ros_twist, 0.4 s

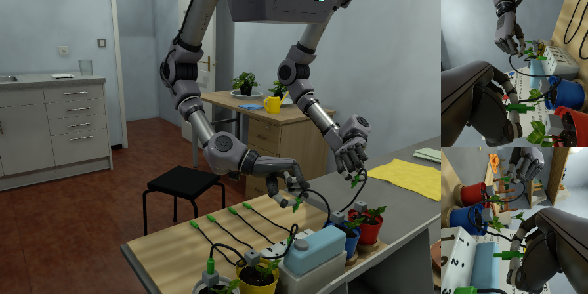R 285 -180 175, 77 0 -64, 27 91 32, 2, tips 13 33 108, 21 54 109, 5 45 62, -12 43 56, -28 40 51. L 290 33 179, 72 -30 -62, 5 92 -39, 2, tips 13 -33 108, 21 -54 109, 5 -44 63, -12 -42 56, -28 -39 52. Base. Camera 724 -720 541, -77 55 -32, 57 82 1

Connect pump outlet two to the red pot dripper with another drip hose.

right_twist: {linear: {x: 0.052, y: -0.003, z: -0.084}, angular: {x: -0.06, y: -0.46, z: -0.22}}
right_gripper: {position: 0.000}
right_thumb: {thumb_x: 0.000, thumb_y: 0.000, thumb_z: 0.000}
right_index: {index_x: 0.000, index_y: 0.000, index_z: 0.000}
right_middle: {middle_x: 0.000, middle_y: 0.000, middle_z: 0.000}
right_ring: {ring_x: 0.000, ring_y: 0.000, ring_z: 0.000}
right_little: {little_x: 0.000, little_y: 0.000, little_z: 0.000}
left_twist: {linear: {x: 0.049, y: -0.003, z: -0.030}, angular: {x: -0.01, y: -0.48, z: -0.01}}
left_gripper: {position: 0.000}
left_thumb: {thumb_x: 0.000, thumb_y: 0.000, thumb_z: 0.000}
left_index: {index_x: 0.000, index_y: 0.000, index_z: 0.000}
left_middle: {middle_x: 0.000, middle_y: 0.000, middle_z: 0.000}
left_ring: {ring_x: 0.000, ring_y: 0.000, ring_z: 0.000}
left_little: {little_x: 0.000, little_y: 0.000, little_z: 0.000}
cmd_vel: {linear: {x: 0.000, y: 0.000}, angular: {z: 0.000}}
